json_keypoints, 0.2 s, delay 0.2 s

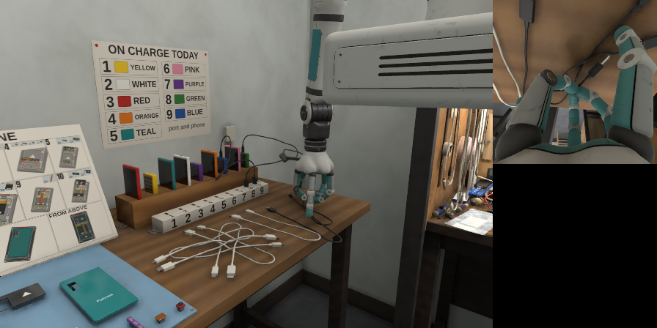R 423 -226 32, 0 0 -100, -73 -69 0, 0, tips 0 -6 134, 89 -29 145, 5 5 134, -5 5 134, -98 -32 141. Base. Camera -31 560 354, 65 -72 -23, -74 -67 -1
{"arm": {"points": [422.7, -226.7, 152.5, 430.3, -219.5, 32.5, 415.8, -233.2, 32.4], "thumb": [0.0, -6.3, 134.1], "index": [88.7, -28.9, 144.9], "middle": [5.2, 5.3, 134.0], "ring": [-5.5, 4.6, 134.2], "little": [-98.5, -31.8, 141.0]}, "base": [0.0, 0.0, 0.000]}

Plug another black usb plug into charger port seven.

{"arm": {"points": [405.9, -248.6, 151.1, 417.6, -242.5, 31.1, 394.8, -253.9, 31.0], "thumb": [0.0, 11.4, 117.0], "index": [88.8, -29.0, 144.8], "middle": [-6.8, -8.6, 119.1], "ring": [5.9, -8.9, 119.1], "little": [-100.0, -32.3, 140.3]}}
